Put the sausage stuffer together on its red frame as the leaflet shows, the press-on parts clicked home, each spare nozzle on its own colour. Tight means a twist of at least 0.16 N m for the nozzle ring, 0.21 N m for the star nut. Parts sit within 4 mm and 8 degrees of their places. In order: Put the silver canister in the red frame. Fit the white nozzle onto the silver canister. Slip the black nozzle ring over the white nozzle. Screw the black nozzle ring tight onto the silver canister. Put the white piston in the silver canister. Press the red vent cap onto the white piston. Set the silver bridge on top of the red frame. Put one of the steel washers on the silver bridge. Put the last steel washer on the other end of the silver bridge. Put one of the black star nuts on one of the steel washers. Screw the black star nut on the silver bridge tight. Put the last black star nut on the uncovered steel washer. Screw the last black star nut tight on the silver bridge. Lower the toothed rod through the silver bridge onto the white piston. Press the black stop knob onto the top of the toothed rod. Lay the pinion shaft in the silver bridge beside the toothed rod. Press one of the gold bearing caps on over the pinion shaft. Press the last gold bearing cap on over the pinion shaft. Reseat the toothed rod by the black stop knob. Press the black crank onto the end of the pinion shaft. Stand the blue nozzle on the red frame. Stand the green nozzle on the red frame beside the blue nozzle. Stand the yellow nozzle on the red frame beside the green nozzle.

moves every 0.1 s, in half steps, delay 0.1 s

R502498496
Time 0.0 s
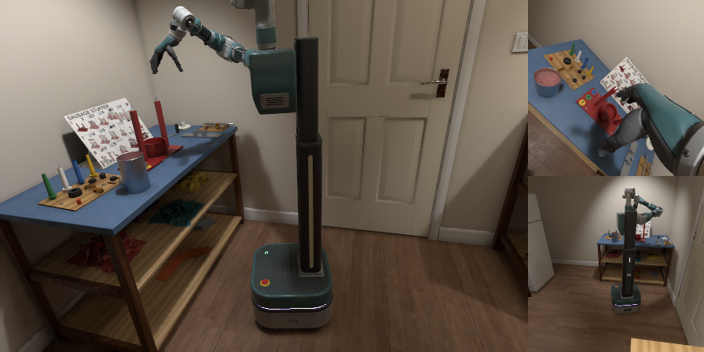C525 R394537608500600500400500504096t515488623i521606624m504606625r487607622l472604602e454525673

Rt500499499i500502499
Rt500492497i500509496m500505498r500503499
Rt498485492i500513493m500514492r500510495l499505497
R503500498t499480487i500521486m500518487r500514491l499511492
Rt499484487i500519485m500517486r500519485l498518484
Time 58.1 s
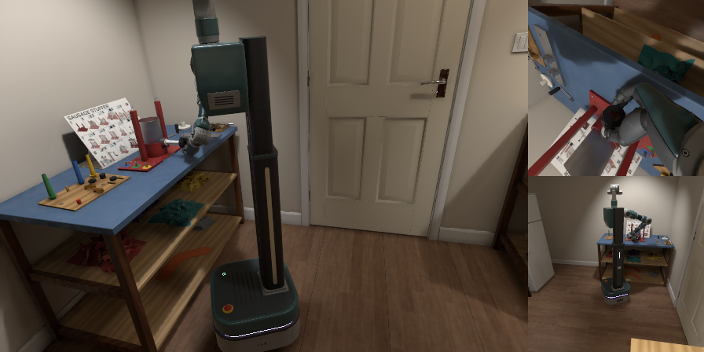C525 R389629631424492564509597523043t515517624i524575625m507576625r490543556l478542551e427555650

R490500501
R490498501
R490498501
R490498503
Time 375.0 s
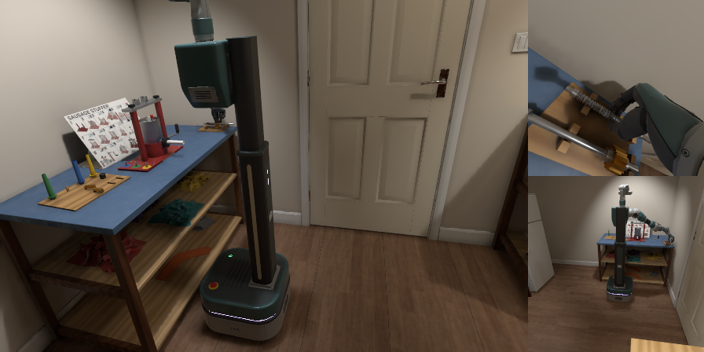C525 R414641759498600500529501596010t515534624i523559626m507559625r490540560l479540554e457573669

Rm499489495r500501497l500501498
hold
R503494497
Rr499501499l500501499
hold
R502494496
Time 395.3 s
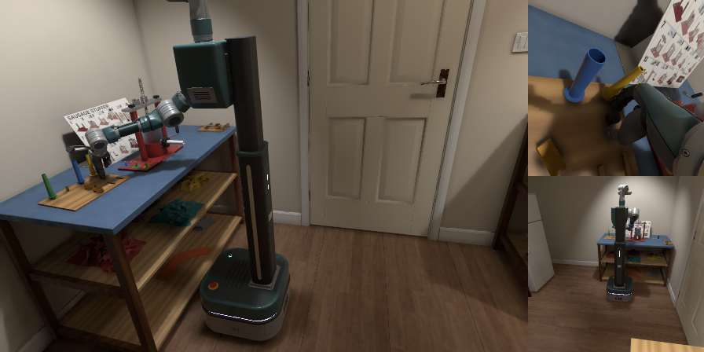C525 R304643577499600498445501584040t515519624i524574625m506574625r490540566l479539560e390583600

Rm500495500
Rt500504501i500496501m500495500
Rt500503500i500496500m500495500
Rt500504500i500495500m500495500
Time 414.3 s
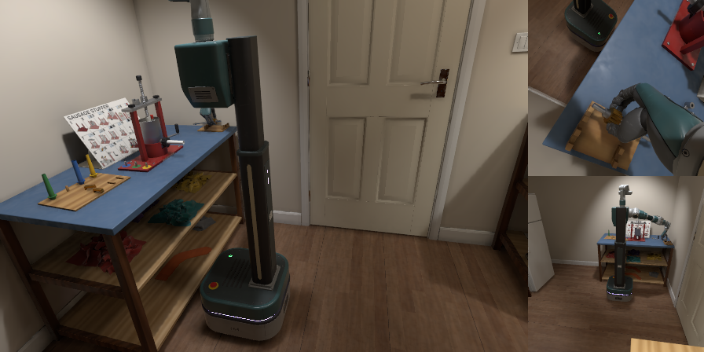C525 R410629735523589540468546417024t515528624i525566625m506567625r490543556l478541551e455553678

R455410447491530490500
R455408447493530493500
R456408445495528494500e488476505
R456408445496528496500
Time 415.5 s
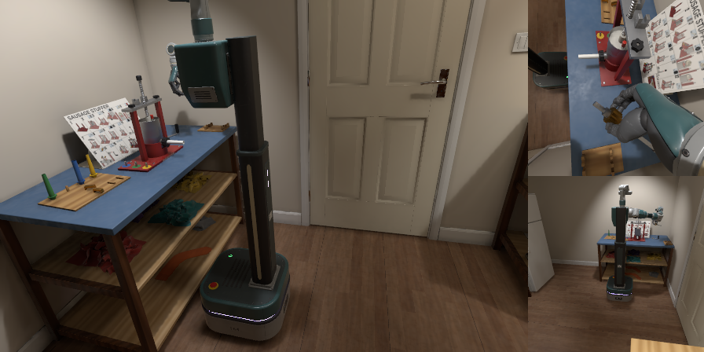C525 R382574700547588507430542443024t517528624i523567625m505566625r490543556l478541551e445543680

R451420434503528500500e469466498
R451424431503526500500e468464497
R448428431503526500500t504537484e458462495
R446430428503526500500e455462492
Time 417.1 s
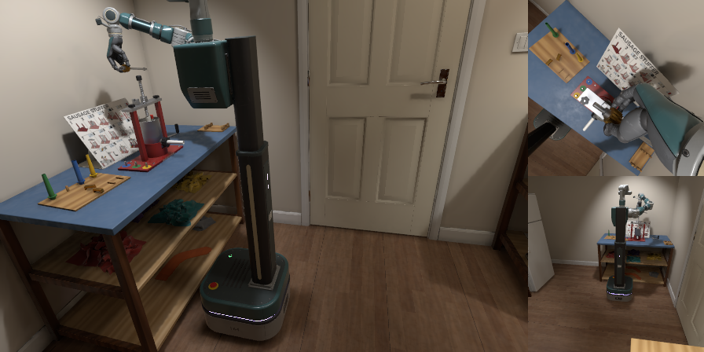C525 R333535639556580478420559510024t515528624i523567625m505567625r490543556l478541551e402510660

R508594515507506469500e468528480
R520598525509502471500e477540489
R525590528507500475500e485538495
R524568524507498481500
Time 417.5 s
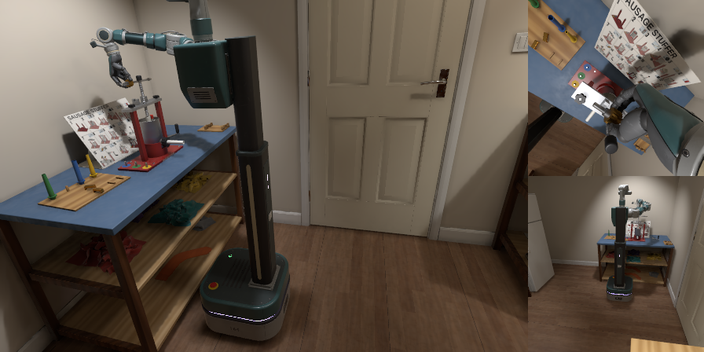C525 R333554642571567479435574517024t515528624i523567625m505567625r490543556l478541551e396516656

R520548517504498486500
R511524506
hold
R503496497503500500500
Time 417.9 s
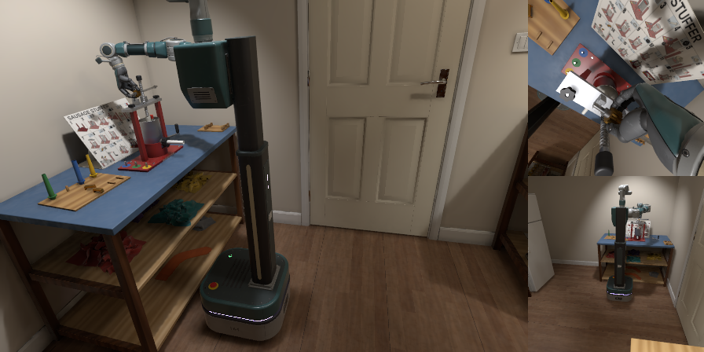C525 R337565646578559481444581518024t515528624i523567625m505567625r490543556l478541551e396521656

R503496497
hold
R504498496500498500500
R506500495497498500500
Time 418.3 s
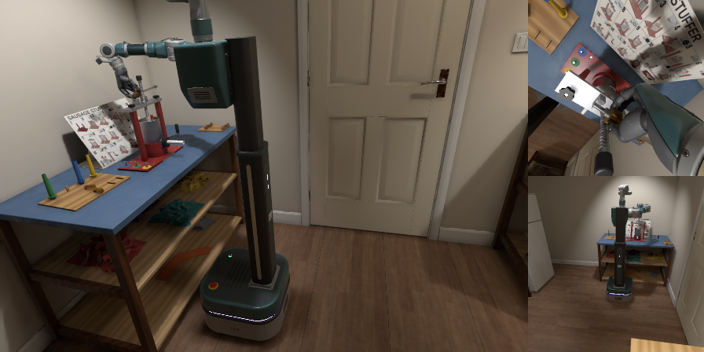C525 R337565647578559481444580519024t515528624i523567625m505567625r490543556l478541551e396521657

R509500495496498501500
R509500495496498501500
hold
R504498496
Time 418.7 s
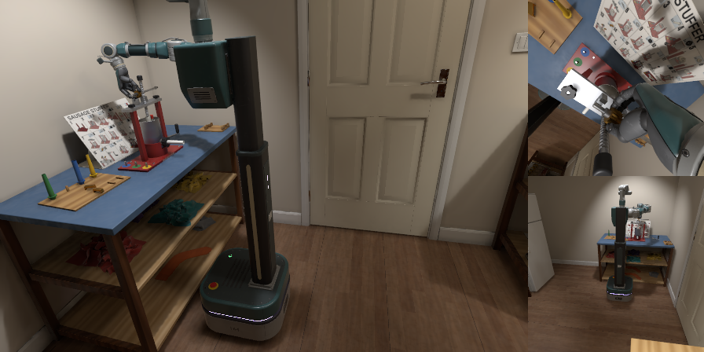C525 R338565646578559481443581516024t515528624i523567625m505567625r490543556l478541551e397521658

R504502496
R503506497
R503510497t503536484m500481491
R504510496
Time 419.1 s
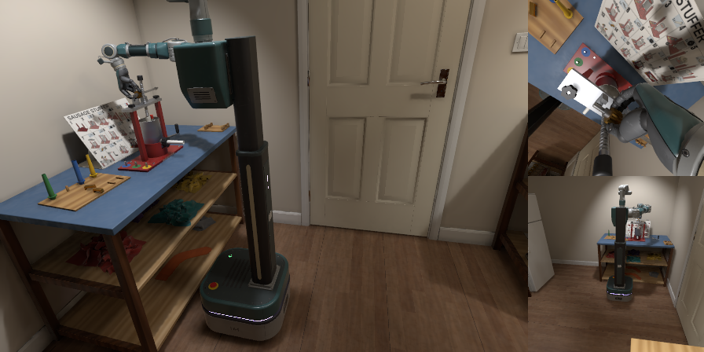C525 R338566646578559481443581516024t515528624i523567625m505567625r490543556l478541551e397522658

R504510496
R503510497
R503510497
R504510496
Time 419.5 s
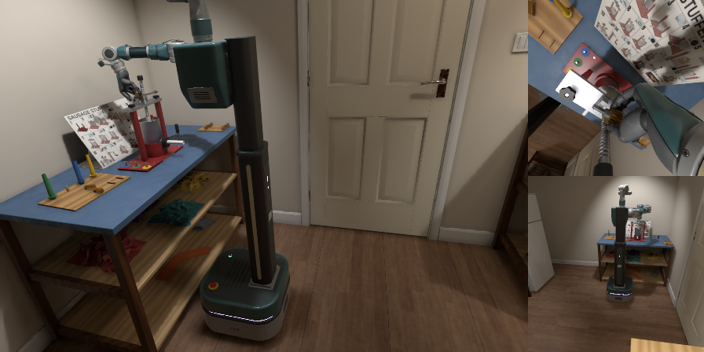C525 R338569646578559481443581516024t513528624i523567625m507568625r490543556l478541551e397523658

R504512496
R503494497
Rt506536484
hold
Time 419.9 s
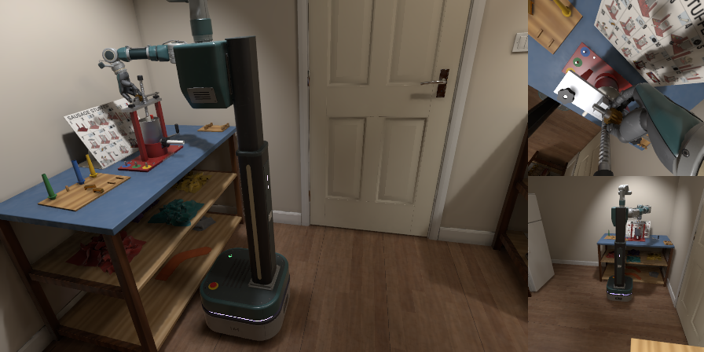C525 R338570646579559481444581516024t514528624i523567625m507568625r490543556l478541551e397524658

hold
hold
hold
R504498496501498501500
R506500497
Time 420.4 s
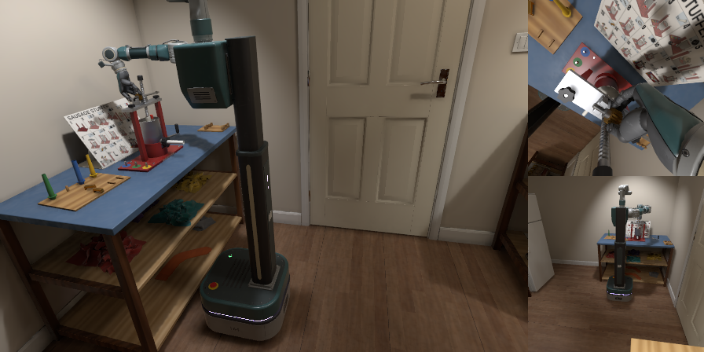C525 R338569646578559481443581516024t514528624i523567625m507567625r490543556l478541551e397523658

R506504497499498501500
R506508497
R506510497
R503496497
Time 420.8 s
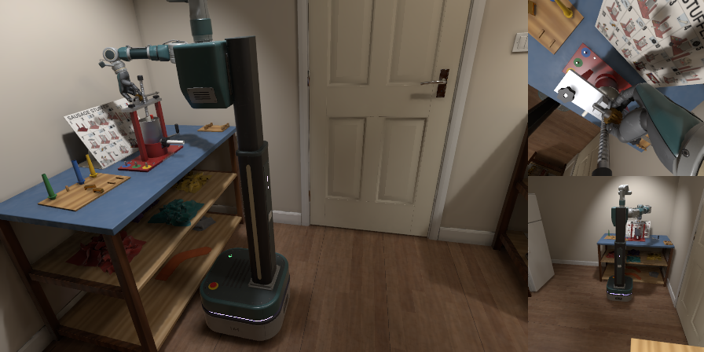C525 R338570646578559481442580514024t515528624i523567625m507567625r490543556l478541551e398524659

hold
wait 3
Rm499480490
R504494496
R506488497
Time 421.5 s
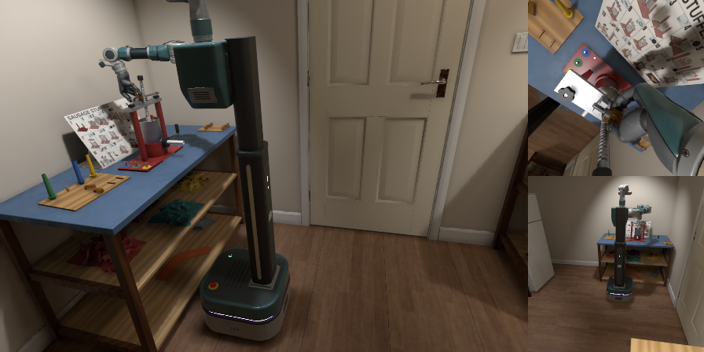C525 R338570646578559481442580514024t515528624i523567625m507567625r490543556l478541551e398524659

R504482496
hold
R504492496
Rt506535485m498479490
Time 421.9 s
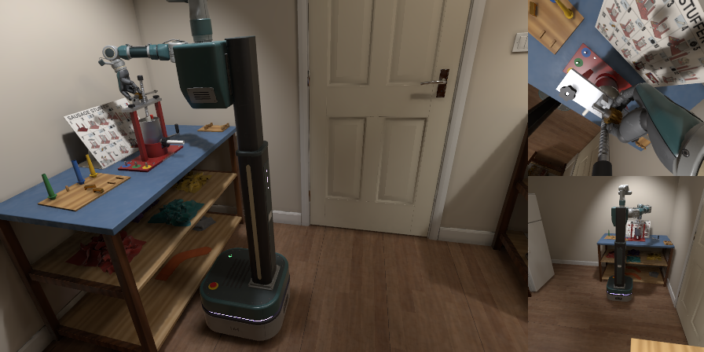C525 R339568646578560481442580514024t515528624i523567625m508568625r490543556l478541551e398523659

hold
R504496496503500500500
R504498496504502499500
R504498496506504497500
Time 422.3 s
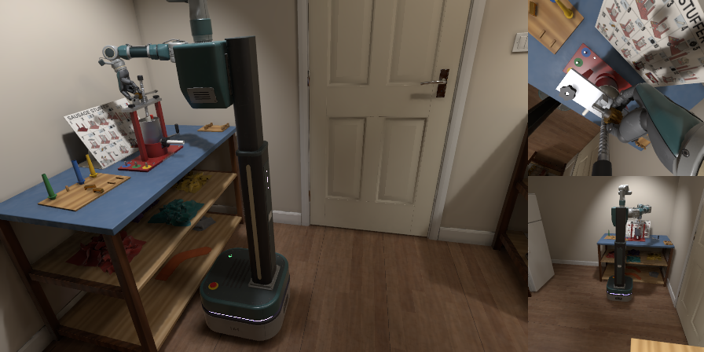C525 R339568646578560481442580515024t515528624i523567625m508568625r490543556l478541551e398523659

R506498495507504499500
R506500495507504499500
hold
Rt507535485
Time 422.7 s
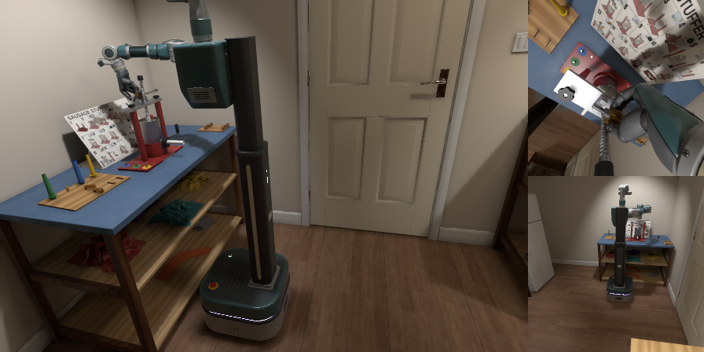C525 R339568646578560481443580520024t515528624i523567625m508568625r490543556l478541551e398523659

R504504496
R504508496
R506512495
R506514495
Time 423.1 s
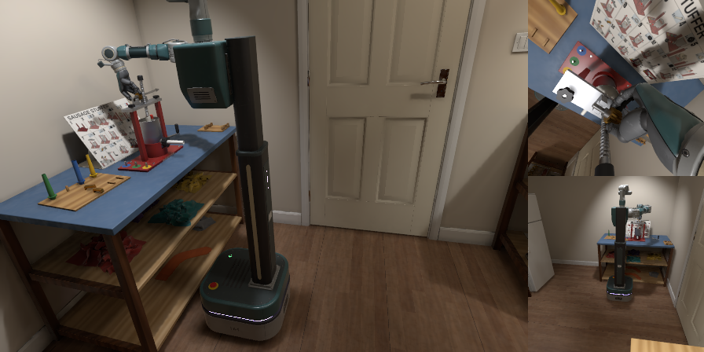C525 R339568646578559481444580520024t516528624i523567625m508567625r490543556l478541551e397523658

R504494496
hold
hold
hold
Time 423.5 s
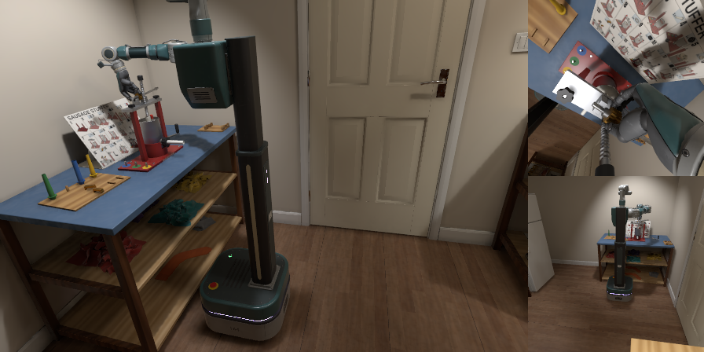C525 R339568646578559481444580520024t517528624i523567625m508567625r490543556l478541551e397523658

hold
hold
R504496496
R504494496e496494496
Re496492496
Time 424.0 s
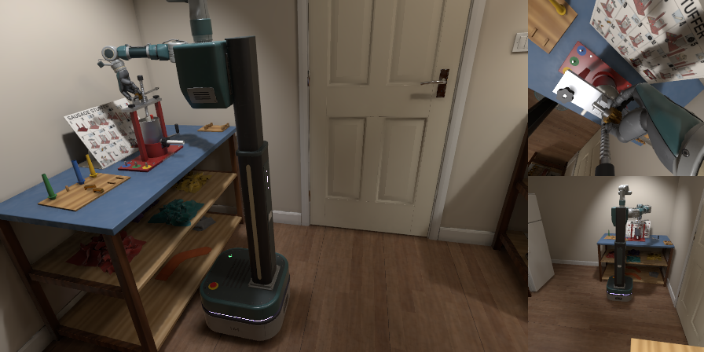C525 R339568646578559481444580520024t517528624i523567625m508567625r490543556l478541551e397523658

hold
hold
hold
R504496496500498500500
R504496496496496501500
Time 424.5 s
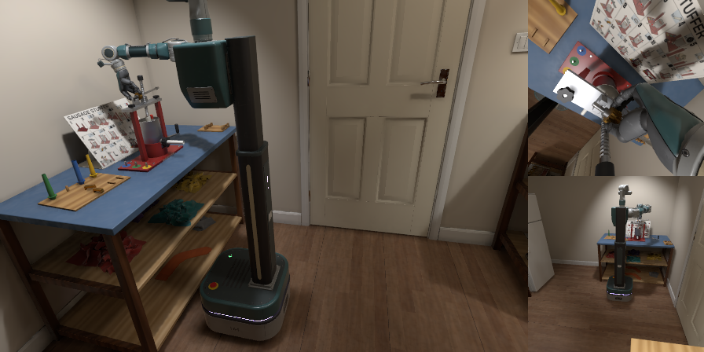C525 R339568646578560482444580520024t517528624i523567625m508567625r490543556l478541551e397522658

R504498496493494501500
R506500497491494502500t503536484i498480493
hold
hold
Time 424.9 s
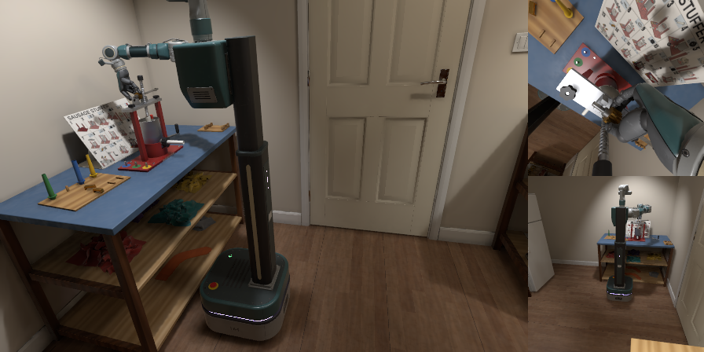C525 R339568646578560481442580514024t518528624i524567625m508567625r490543556l478541551e398522659

R506502497
R506504497
R506508497
R506510497
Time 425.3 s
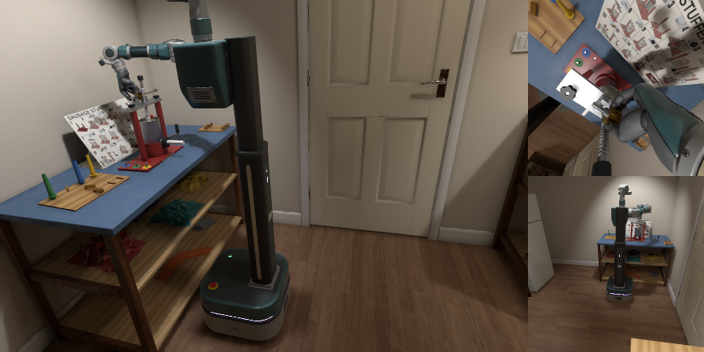C525 R339568646578560481442580514024t517528624i525567625m508567625r490543556l478541551e398523659

R506512497
R506510497
R506510497
R507512496
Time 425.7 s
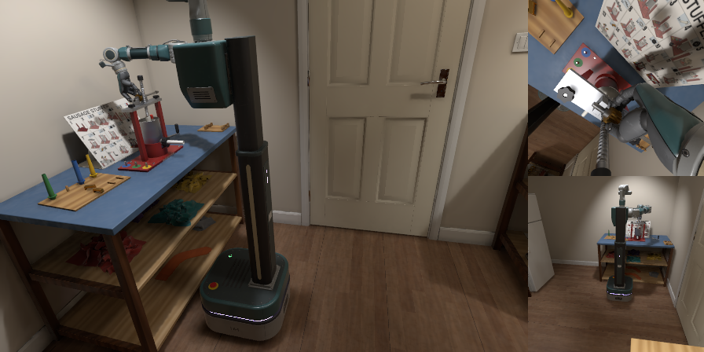C525 R338570646578560481442580514024t517528624i525567625m508567625r490543556l478541551e398524659

R503496497
R506492497
hold
R504498496
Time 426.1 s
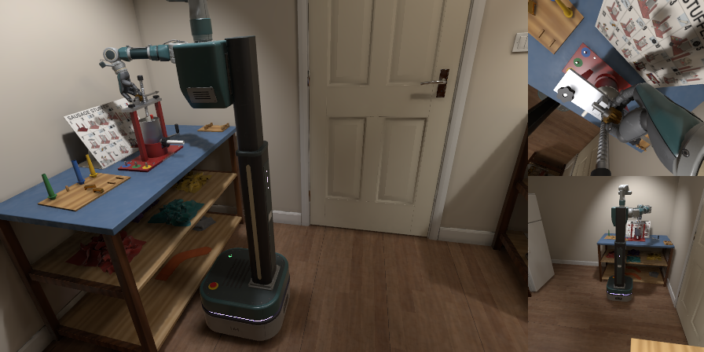C525 R339570646578560481442580514024t517528624i525567625m508567625r490543556l478541551e398524659

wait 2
Rt503535485
R507502496499498501500
R507504496
R509508498
R506496497
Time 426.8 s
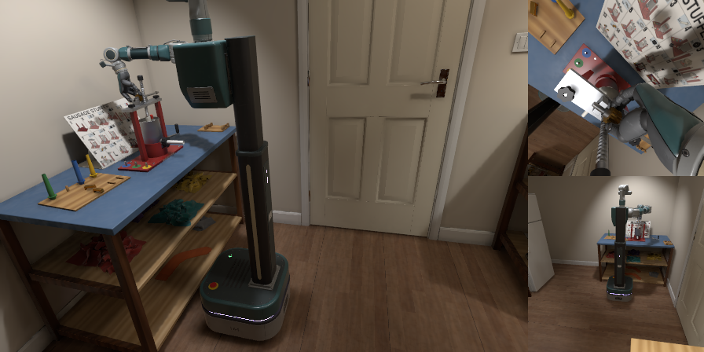C525 R338570646578560481441580513024t517528624i525567625m508567625r490543556l478541551e398524659

hold
hold
hold
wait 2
R506490497500500500500
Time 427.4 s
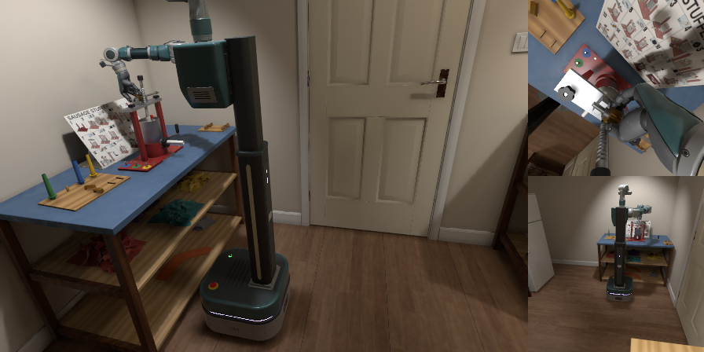C525 R339570646578560481441580513024t517528624i525567625m508567625r490543556l478541551e398524659

R507484496
R507486496
hold
hold
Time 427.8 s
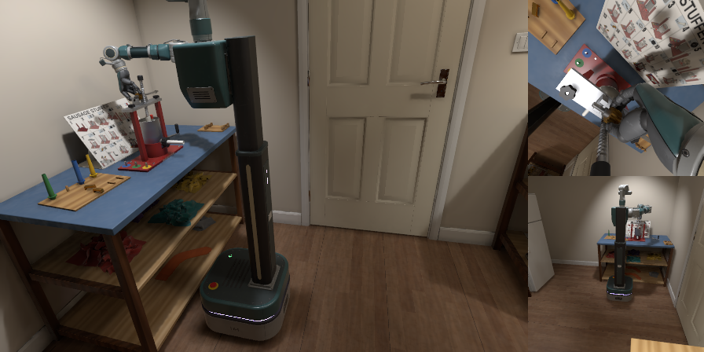C525 R339568646578560481441580513024t516528624i525567625m508567625r490543556l478541551e398523659

R506496497
hold
R507496496503500500500
R507498496504502499500
R507498496506504497500
R507498496506502497500
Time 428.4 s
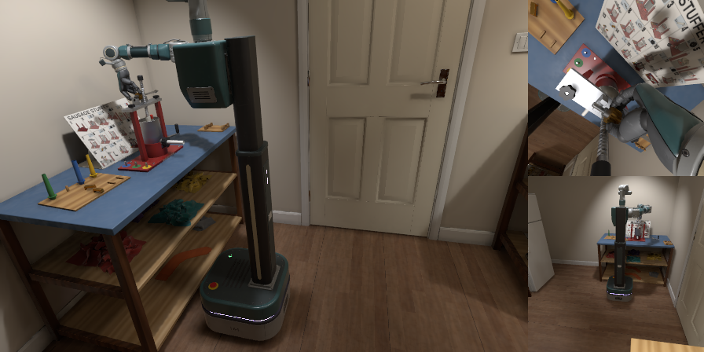C525 R339568646578560481442580514024t516528624i525567625m508568625r490543556l478541551e398523659

R507498496506500497500
hold
R507502496
R507506496t505534485m497478489
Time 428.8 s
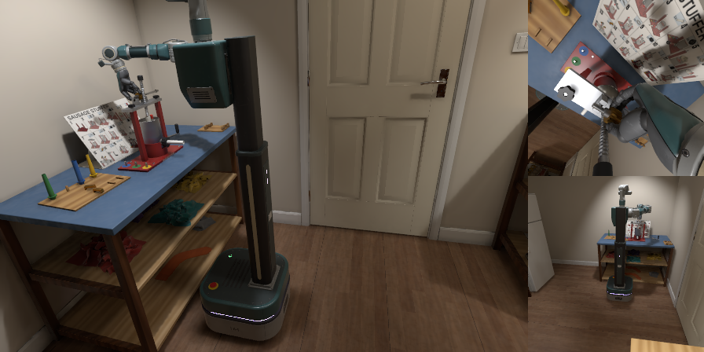C525 R339568646578559482443580517024t516529624i525567625m508568625r490543556l478541551e398523659

R503496497
R506494497
hold
hold
